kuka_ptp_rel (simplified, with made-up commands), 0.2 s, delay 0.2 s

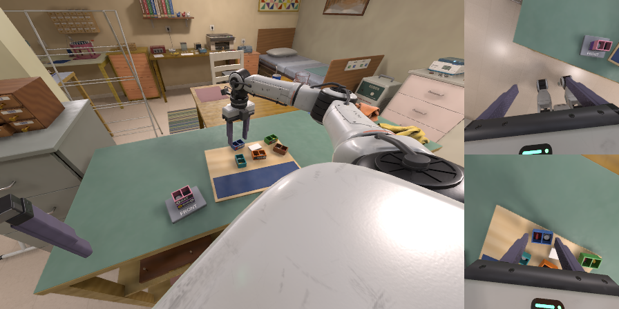R joints 72 67 -69 75 -97 92 21, 483 -503 60, 0 1 -100, -25 -97 -1, 70. L joints 107 34 -82 116 -69 99 -95, 350 106 225, 0 0 -100, 0 -100 0, 128. Torso joints 322. Base. Head -48 43. Camera 125 -62 496, 48 -54 -68, -75 -66 0

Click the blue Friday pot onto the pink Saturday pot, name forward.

R: PTP_REL {A1 -0.69, A2 -0.51, A3 -0.35, A4 -0.63, A5 -0.34, A6 -0.65, A7 -0.16}
